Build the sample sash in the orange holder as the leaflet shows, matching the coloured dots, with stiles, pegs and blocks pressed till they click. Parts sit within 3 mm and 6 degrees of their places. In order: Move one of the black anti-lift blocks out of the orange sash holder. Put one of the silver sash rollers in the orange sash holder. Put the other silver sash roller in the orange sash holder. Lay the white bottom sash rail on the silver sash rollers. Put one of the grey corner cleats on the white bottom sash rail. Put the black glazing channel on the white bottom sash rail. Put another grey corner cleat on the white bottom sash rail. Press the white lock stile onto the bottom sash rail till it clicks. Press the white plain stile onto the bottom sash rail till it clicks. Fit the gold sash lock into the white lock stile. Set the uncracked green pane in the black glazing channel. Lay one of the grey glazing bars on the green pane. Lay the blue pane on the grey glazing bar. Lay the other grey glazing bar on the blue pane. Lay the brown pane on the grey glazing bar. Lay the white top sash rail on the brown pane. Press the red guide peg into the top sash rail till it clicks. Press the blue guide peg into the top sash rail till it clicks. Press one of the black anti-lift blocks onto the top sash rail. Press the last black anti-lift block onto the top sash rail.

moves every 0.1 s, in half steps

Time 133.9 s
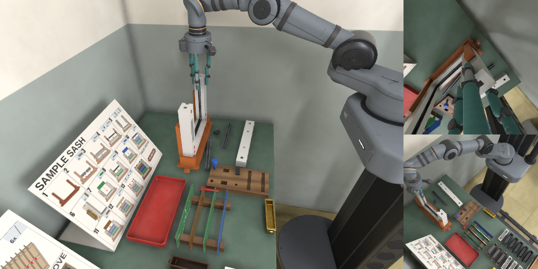C539 R495621479500600500522500598047e548544452

R500514498
R498518500
R498522500
R499528502
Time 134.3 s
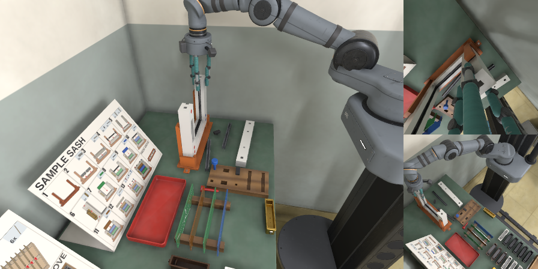C539 R495621479500600501522499598047e547545452

R498532500
R498532500
hold
R498532500
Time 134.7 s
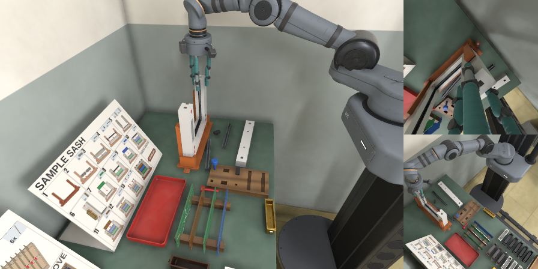C539 R495622479500600502522498598047e547545451

hold
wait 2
R498520500
R498510500
R498498500
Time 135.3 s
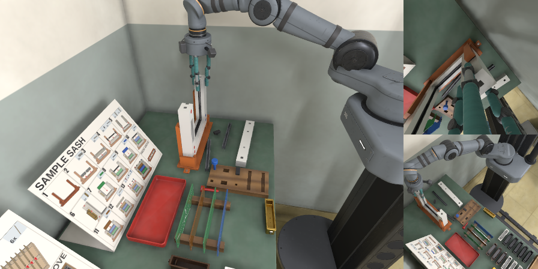C539 R495622479500600501522499598047e547545451

R500488500
R500486500
hold
hold
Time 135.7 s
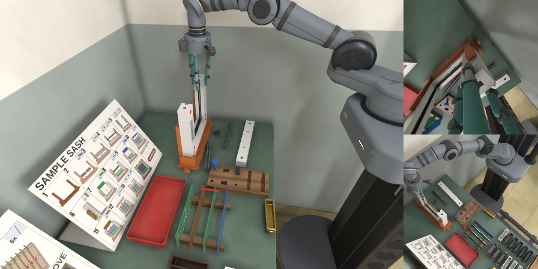C539 R495620478501600499522500598047e547544452

hold
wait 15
R501500506
R501506506
R501506504
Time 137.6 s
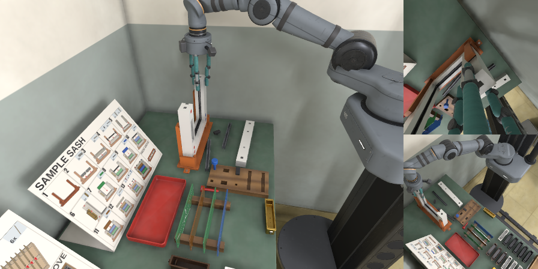C539 R495622479500600499522501598047e547544452

R500502500502500500517
hold
hold
R500500500
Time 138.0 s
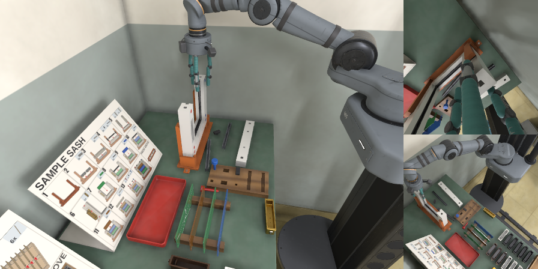C539 R495621479500600500522500598064e547544452

hold
hold
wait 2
R500472500
R502442500
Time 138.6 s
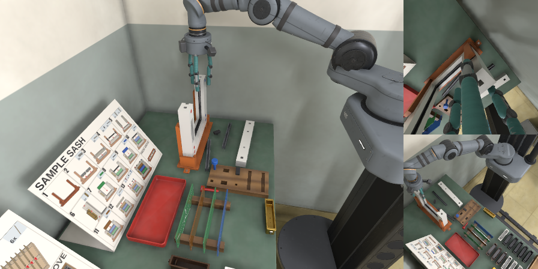C539 R495619479501600500522500598064e547543451

R501426498
R506432490
R517460463500494500500
R532490432500490500497e549434467
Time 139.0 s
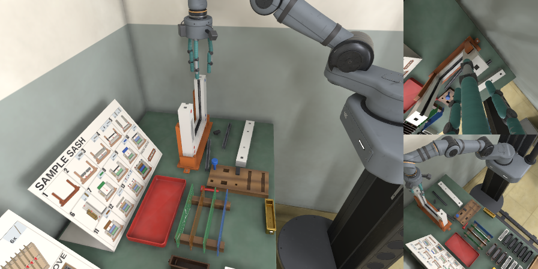C539 R496606475500600500520500598064e549535449

R545506410500488500500
R545510402500488500500
R545518400500488498500
R545526402500488498500
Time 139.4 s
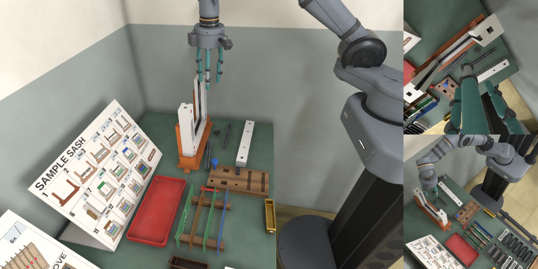C539 R506609455499600501511499599061e562522439

R544534406498488499500
R543542409498488499500
R541548411498486499500
R540552412498486499500
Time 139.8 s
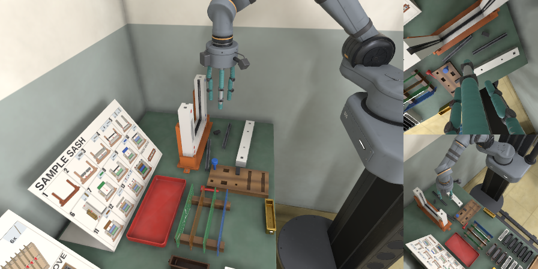C539 R515617436500600501501499600061e569518430

R540552414498488499500
R542552413498488499500
R542552413500488500500
R542552413500488500500
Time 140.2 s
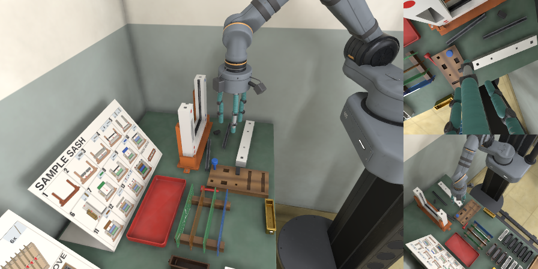C539 R524629417500600501492499600061e571519421

R540552414498488499500e507520455
R540552414498486499500
R540550414498486500500
R541552411498488500500
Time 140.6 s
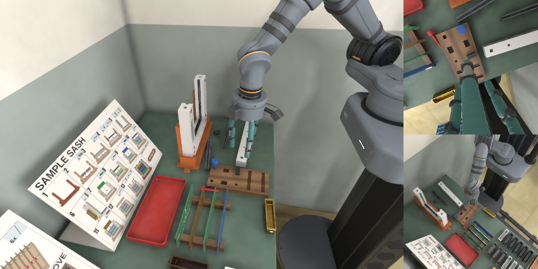C539 R533640398500600501482499598061e572523409

R542552413498488499500
R542552413498488499500
R540552414498488500500
R541552411500486500500
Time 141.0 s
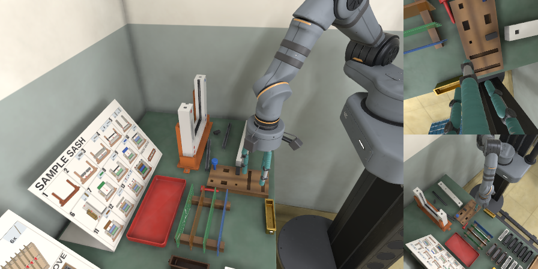C539 R542652379500600501474499596061e571529396

R540550414500488498500
R539548418498488499500
R532542432498490500500e495526439
R526530448498492500500e494516452
